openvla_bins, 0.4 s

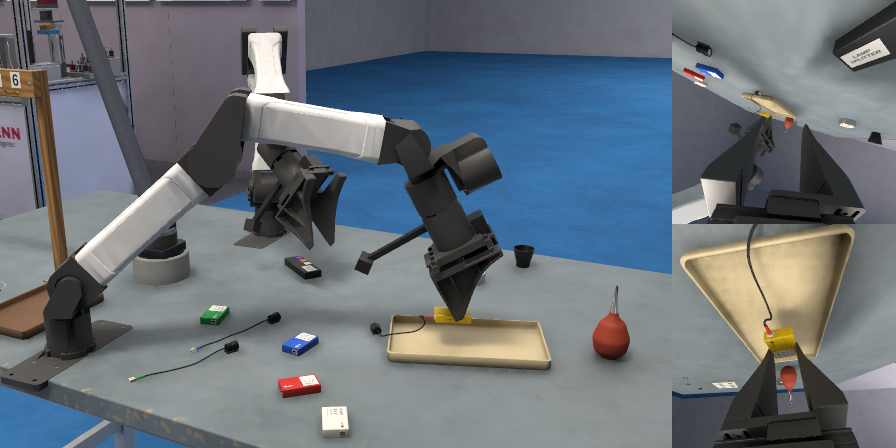R 169 120 1065, 47 85 22, 5 -28 96, 29. L -29 28 1268, 56 73 -38, 64 -9 76, 51. Camera 479, 0 -96 -29

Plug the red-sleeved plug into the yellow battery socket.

141 156 135 128 129 126 64 119 133 156 168 156 148 182
